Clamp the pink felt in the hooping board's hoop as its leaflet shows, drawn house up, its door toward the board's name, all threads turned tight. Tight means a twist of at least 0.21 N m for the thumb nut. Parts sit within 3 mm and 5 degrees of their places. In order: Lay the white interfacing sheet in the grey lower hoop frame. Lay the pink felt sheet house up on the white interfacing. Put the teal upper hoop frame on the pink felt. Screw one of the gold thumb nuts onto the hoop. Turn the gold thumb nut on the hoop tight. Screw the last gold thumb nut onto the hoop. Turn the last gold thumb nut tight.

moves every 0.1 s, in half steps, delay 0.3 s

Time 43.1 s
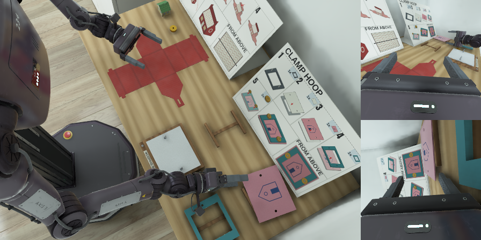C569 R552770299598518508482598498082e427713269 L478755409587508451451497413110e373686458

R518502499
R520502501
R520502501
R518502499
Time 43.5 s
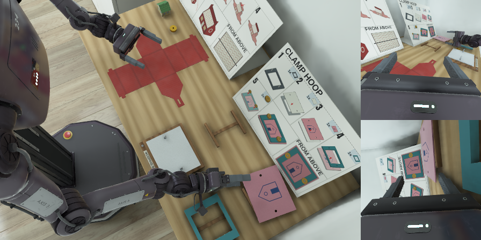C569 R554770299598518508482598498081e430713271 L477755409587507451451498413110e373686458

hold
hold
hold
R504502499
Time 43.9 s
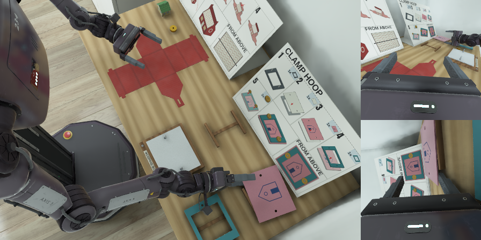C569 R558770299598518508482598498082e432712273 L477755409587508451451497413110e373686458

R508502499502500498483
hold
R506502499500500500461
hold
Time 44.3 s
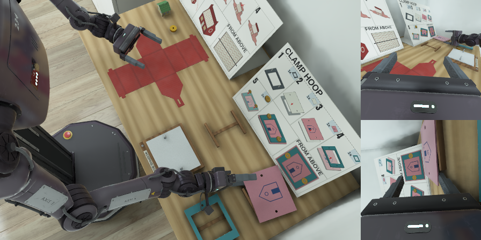C569 R558770299598518508482598498081e433712273 L477755409587507451451497413110e373686458

hold
hold
hold
hold
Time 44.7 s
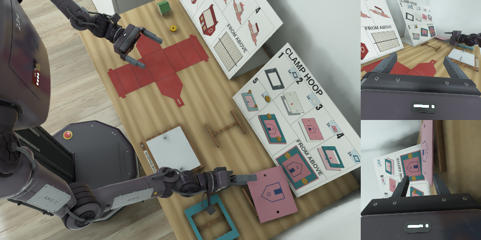C569 R560771300598519508482598498042e434712274 L478755409587508451451497413110e373686458

hold
R500498498
hold
hold
hold
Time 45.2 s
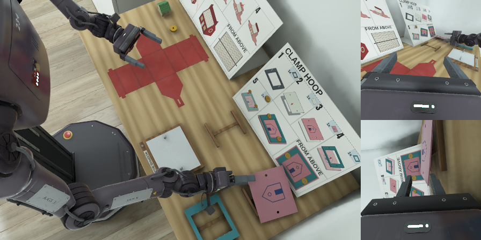C569 R559771299598518508482598498042e434712274 L478755409587508451451497413110e373686459

R502498500
R507498503
R509498505
R509500505
R509500503
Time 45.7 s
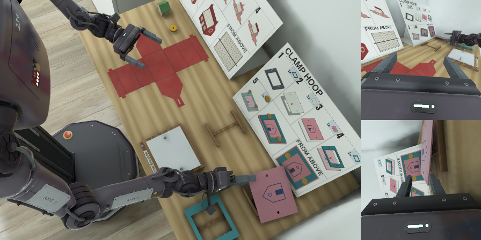C569 R560770300598518508482598499042e434712274 L478755409587508451451497413110e373686458

R509498503
hold
hold
hold
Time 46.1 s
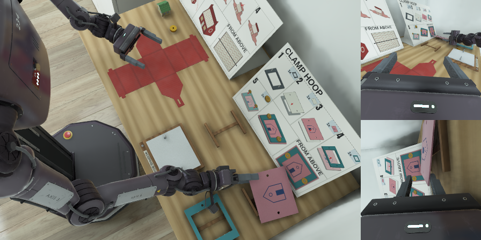C569 R563770301598518508482598499042e437712276 L478755409587508451451497413110e373686458

R498496498500500500482
R497496496500500500466
R495492495
R495490495
R495492497
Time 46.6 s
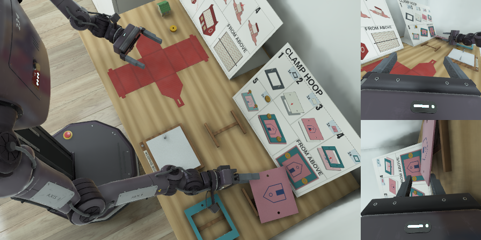C569 R563770301598518508482598499042e437712276 L478755409587508451451497413110e373686458

hold
hold
R500498498500500498495
hold
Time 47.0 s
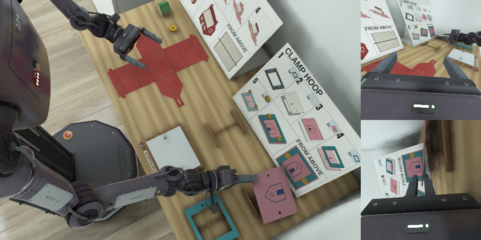C569 R562769300598518508482598498006e435712275 L478755409587508451451497413110e373686458

hold
hold
R479468510502486500500 L503476491487508506490
R457442524502468498500 L508456486474516515476
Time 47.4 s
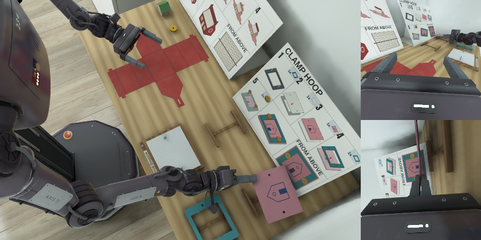C569 R562769300598518508482598498002e436712275 L478755409587508451451497413110e373686458

R437440535501452496500 L509458482467522522500
R422450544503442493500 L511470480464528526465
R415460549503438493500 L513478480462528529500
R413468549503438495500 L513484482465528532480
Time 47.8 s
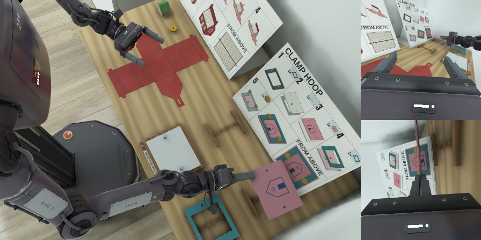C569 R557761304596517524484599496002e429709259 L479749408582507443445482419106e375682462

R411472550503436495500 L511486482467528534500
R410474546505436495500 L511488482468528536491
R408474544505436495500 L508490478470528538500
R406478543506438497500 L510490478474528539490
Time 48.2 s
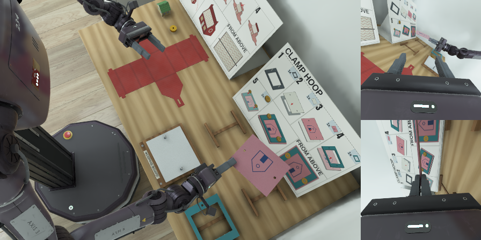C569 R538753315576513564490599492002e427700243 L482745403566505425438448441065e382682464

R405478539506438497500 L510492478477530541500
R407478536506436499500 L510492478478530540492
R407480536506436499500 L510494478481528542500
R406480534506438499500 L510494476483528543500
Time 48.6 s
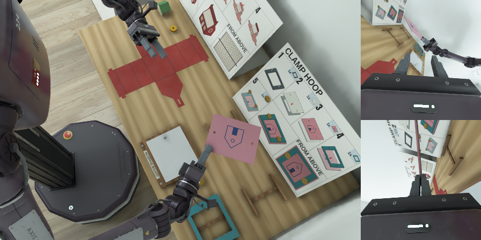C569 R518748324539508592497600493002e433691237 L485743399547504412448420469045e393684463

R406480532506438499500 L507494472485530545500
R411482527504440501500 L509496470489530544500
R423484523504448501500 L510496464492526538500
R438488517504458499500 L507496460495520529500
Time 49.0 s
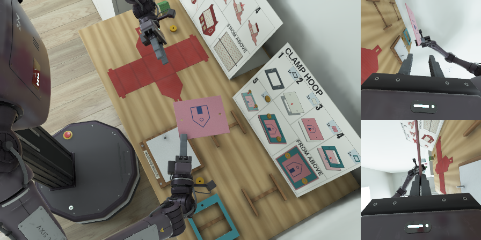C569 R498744332494504600500600496002e446685239 L487742394526501403473404492037e409685460

R463492508502476500500 L502498473499512516500
R486496500500492500500 L496498490
L493498497500500500500
L496498499
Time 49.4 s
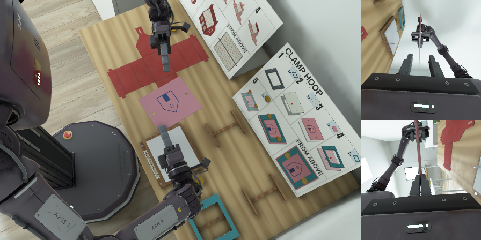C569 R483742337460500592500600500002e458680245 L490741386508500400499400500037e422685456

hold
R500498500
L498498490500500500497
L498498476
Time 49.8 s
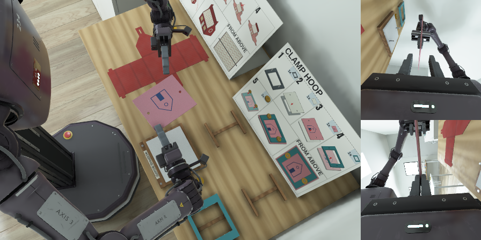C569 R482741337459501591500600499002e458680245 L489741386507500400500400500037e422685456

L496498466500500500495
L496500464
L498500466
L498500466
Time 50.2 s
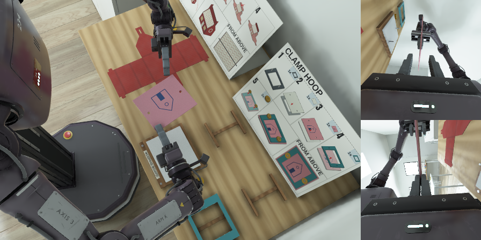C569 R483741337459501591500600499002e458680245 L490741382507500400500400500034e422687455

L498498474
L496498489
L498498498500500500497
L498498500
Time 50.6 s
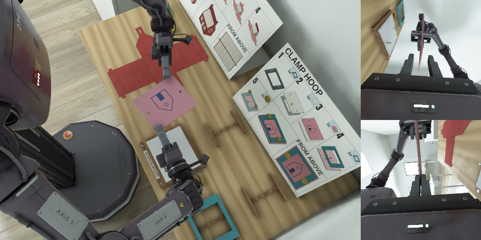C569 R483741337459501591500600499002e458680245 L490742375507500400500400500032e421689453

hold
L498500498500498500470
hold
L496498501
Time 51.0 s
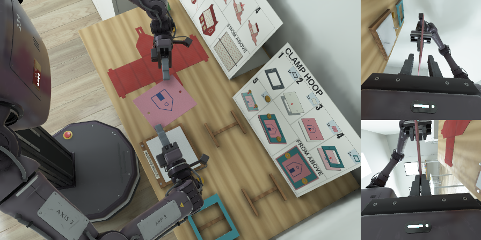C569 R483741337459501591500600499002e458680245 L490742374507500400500400500029e421689453

hold
hold
hold
hold
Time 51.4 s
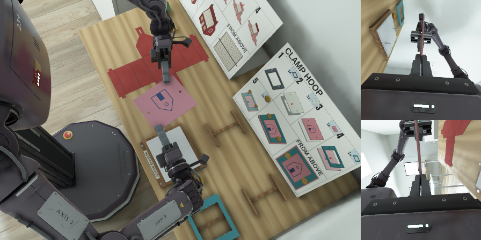C569 R483741337459500591500600500002e458680245 L490742374508500400500400500002e420689453

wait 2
L496498501
hold
L496498501
L496498501500502500500
hold
R500500498500500500528
hold
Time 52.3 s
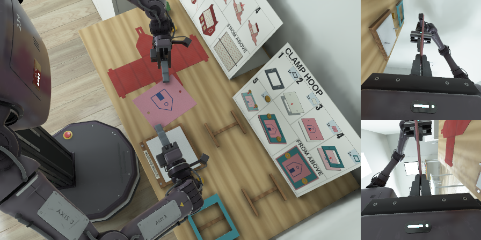C569 R483741337459500591500600500002e458680245 L490742374508500400500400500002e420689453

hold
hold
hold
hold
R498498498 L498498498
